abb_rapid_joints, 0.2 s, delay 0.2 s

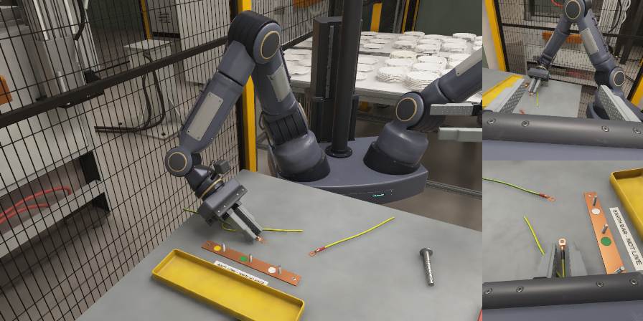R joints -1 30 -59 110 68 77 34, 419 -330 15, 48 65 -59, 80 -60 0, 17. L joints 17 30 27 89 51 90 69, 416 39 251, -37 -93 -7, -93 37 -1, 110. Torso joints 416. Camera 1030 -369 543, -87 3 -49, 6 100 -5
T_ROB_R: MoveAbsJ [-1.3,30.4,-59.4,110.4,67.9,77.5,33.7], vmax, fine, tool0;
T_ROB_R: g_MoveTo 16.6;
T_ROB_L: MoveAbsJ [17.5,30.0,26.7,89.2,50.6,89.5,69.3], vmax, fine, tool0;
T_ROB_L: g_MoveTo 110.0;
Set_torso [416.0];

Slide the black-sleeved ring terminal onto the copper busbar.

T_ROB_R: MoveAbsJ [-1.3,30.4,-59.4,110.4,67.8,77.4,33.8], vmax, fine, tool0;
T_ROB_R: g_MoveTo 0.0;
